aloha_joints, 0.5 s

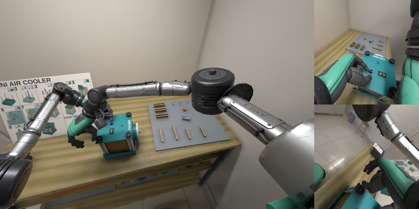R joints 83 4 -98 73 109 -49 -43, 408 182 169, 1 1 -100, -19 98 1, 26, tips 12 29 123, 24 70 125, 6 70 125, -10 40 66, -22 39 60. L joints 52 17 -25 49 81 -96 -31, 505 113 165, -59 -31 -74, -52 85 6, 6, tips 15 -32 125, 15 -62 126, 6 -44 74, -9 -40 66, -22 -39 59. Torso joints 366. Base. Head -14 41. Camera 88 -20 610, 72 -18 -67, -23 -97 0
[0.900, 0.295, -0.442, 0.856, 1.419, -1.683, -0.546, 0.06, 0.015, -0.032, 0.125, 0.015, -0.062, 0.126, 0.006, -0.044, 0.074, -0.009, -0.040, 0.066, -0.022, -0.039, 0.059, 1.457, 0.066, -1.714, 1.270, 1.903, -0.849, -0.742, 0.28, 0.012, 0.029, 0.123, 0.024, 0.070, 0.125, 0.006, 0.070, 0.125, -0.010, 0.040, 0.066, -0.022, 0.039, 0.060, 0.366, 0.000, 0.000, 0.000, -0.237, 0.719]

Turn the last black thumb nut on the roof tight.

[0.901, 0.285, -0.458, 0.813, 1.398, -1.670, -0.556, 0.18, 0.015, -0.032, 0.124, 0.007, -0.083, 0.126, 0.006, -0.044, 0.074, -0.010, -0.040, 0.066, -0.021, -0.039, 0.059, 1.439, 0.050, -1.688, 1.192, 1.924, -0.886, -0.809, 0.39, 0.013, 0.017, 0.125, 0.024, 0.070, 0.125, 0.006, 0.071, 0.125, -0.010, 0.041, 0.065, -0.021, 0.039, 0.060, 0.365, 0.000, 0.000, 0.000, -0.235, 0.719]
